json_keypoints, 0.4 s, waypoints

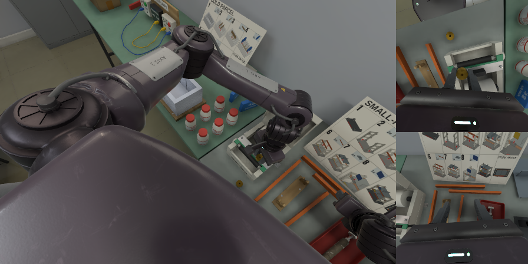R 465 -246 197, 64 -5 -76, -7 -100 0, 59. L 442 34 132, 0 0 -100, 51 86 0, 26. Base. Camera 105 42 767, 36 33 -87, 67 -75 0
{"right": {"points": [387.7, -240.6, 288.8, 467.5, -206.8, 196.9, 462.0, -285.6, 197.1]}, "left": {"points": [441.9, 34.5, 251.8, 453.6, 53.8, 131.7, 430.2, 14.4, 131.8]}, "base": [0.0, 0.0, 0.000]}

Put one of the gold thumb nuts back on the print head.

{"right": {"points": [388.3, -239.6, 288.9, 467.9, -206.1, 196.7, 462.0, -284.9, 196.9]}, "left": {"points": [466.3, -7.4, 238.6, 463.8, 2.0, 118.5, 468.6, -17.7, 118.6]}, "base": [0.1, 0.3, 0.000]}
